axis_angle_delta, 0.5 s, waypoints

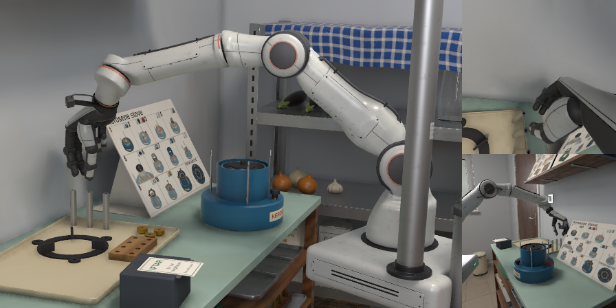R 783 346 149, 1 -2 -100, 99 -14 1, 29, tips 21 41 177, 34 91 178, 9 92 178, -14 57 94, -30 56 85. Base. Camera -789 1433 607, 68 -70 -21, -72 -70 2

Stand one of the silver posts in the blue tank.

position: 1.8 2.6 -2.2; rotation: 0.70 -0.71 0.00 1.0; gripper: 3.0; thumb: 0.0 0.0 0.0; index: 0.0 0.0 0.0; middle: 0.0 0.0 0.0; ring: 0.0 0.1 0.0; little: 0.0 0.0 0.0
base: 0.0 0.0 0.0
